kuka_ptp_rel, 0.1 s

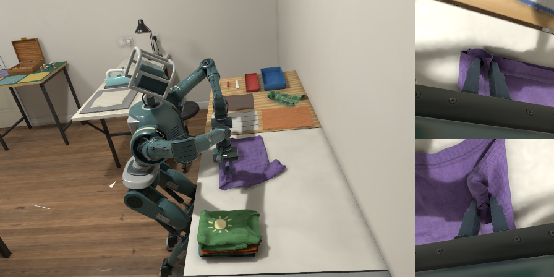R joints 122 46 -124 125 -78 70 -20, 365 -181 34, 1 0 -100, -100 -1 -1, 19. L joints 118 38 -120 128 101 -68 -8, 338 130 24, 0 -1 -100, 100 1 0, 16. Torso joints 254. Base. Camera 475 -1387 950, -13 85 -51, 99 6 -14

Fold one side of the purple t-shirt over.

R: PTP_REL {A1 -0.31, A2 -0.26, A3 0.06, A4 -0.69, A5 0.23, A6 0.07, A7 -0.47}
R: GRIP(28.4)
L: PTP_REL {A1 -0.08, A2 -0.02, A3 0.02, A4 -0.36, A5 0.10, A6 -0.12, A7 -0.34}
L: GRIP(23.5)
